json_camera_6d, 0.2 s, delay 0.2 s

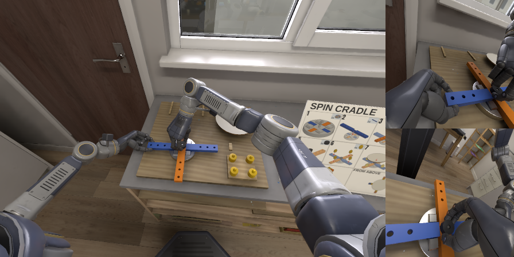R -43 66 648, 1 64 77, -57 63 -52, 23, tips 13 28 124, 24 67 125, 6 67 125, -10 40 64, -21 39 57. L -184 74 666, 80 41 44, -3 76 -65, 13, tips 16 -27 124, 16 -66 125, 6 -45 63, -10 -43 56, -22 -42 51. Base. Head 0 50. Camera 605, 0 -65 -76
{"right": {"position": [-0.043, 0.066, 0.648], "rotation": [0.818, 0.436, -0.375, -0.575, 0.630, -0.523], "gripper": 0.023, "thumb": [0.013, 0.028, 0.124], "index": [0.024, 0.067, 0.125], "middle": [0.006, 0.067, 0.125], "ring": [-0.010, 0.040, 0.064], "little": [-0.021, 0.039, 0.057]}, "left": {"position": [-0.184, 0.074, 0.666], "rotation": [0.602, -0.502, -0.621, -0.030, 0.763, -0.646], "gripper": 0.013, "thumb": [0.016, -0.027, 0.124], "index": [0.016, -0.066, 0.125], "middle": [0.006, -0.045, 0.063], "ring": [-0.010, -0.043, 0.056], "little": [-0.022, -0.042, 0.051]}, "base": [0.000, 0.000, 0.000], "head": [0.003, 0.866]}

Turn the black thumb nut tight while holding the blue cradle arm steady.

{"right": {"position": [-0.043, 0.066, 0.648], "rotation": [0.312, 0.725, -0.614, -0.950, 0.239, -0.201], "gripper": 0.008, "thumb": [0.018, 0.057, 0.113], "index": [0.022, 0.051, 0.120], "middle": [0.005, 0.052, 0.119], "ring": [-0.010, 0.040, 0.059], "little": [-0.020, 0.039, 0.054]}, "left": {"position": [-0.184, 0.074, 0.666], "rotation": [0.602, -0.502, -0.621, -0.029, 0.763, -0.646], "gripper": 0.000, "thumb": [0.018, -0.047, 0.118], "index": [0.019, -0.047, 0.119], "middle": [0.006, -0.045, 0.063], "ring": [-0.010, -0.044, 0.055], "little": [-0.021, -0.041, 0.051]}, "base": [0.000, 0.000, 0.000], "head": [0.003, 0.866]}
